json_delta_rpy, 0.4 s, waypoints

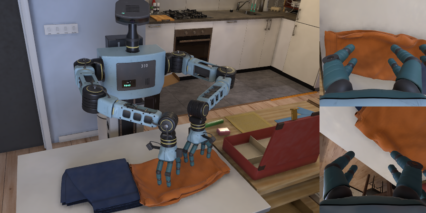R 594 -18 925, 21 -2 -98, -68 72 -16, 78, tips 19 -47 131, 19 47 131, -19 47 131, -19 -47 131. L 526 142 926, 15 2 -99, 27 -96 3, 78, tips 18 47 131, 19 -47 131, -19 -47 131, -19 47 131. Base. Camera 1351 -390 1677, -81 34 -47, 37 93 4

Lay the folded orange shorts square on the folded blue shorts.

{"right": {"position": {"x": -14.0, "y": 15.3, "z": 3.3}, "rotation": {"roll": 2.0, "pitch": 2.5, "yaw": -10.4}, "grip": 0.74, "thumb": {"thumb_x": 0.0, "thumb_y": -3.4, "thumb_z": 0.0}, "index": {"index_x": 0.0, "index_y": 3.3, "index_z": 0.0}, "middle": {"middle_x": 0.0, "middle_y": 3.4, "middle_z": 0.0}, "ring": {"ring_x": 0.0, "ring_y": -3.5, "ring_z": 0.0}}, "left": {"position": {"x": -28.9, "y": -14.1, "z": 5.4}, "rotation": {"roll": -2.5, "pitch": 3.3, "yaw": 23.1}, "grip": 0.74, "thumb": {"thumb_x": 0.0, "thumb_y": 3.4, "thumb_z": 0.0}, "index": {"index_x": 0.0, "index_y": -3.9, "index_z": 0.0}, "middle": {"middle_x": 0.0, "middle_y": -3.3, "middle_z": 0.0}, "ring": {"ring_x": 0.0, "ring_y": 2.9, "ring_z": 0.0}}, "base": {"forward": 0.1, "left": 0.0, "turn_left": 0.0}}
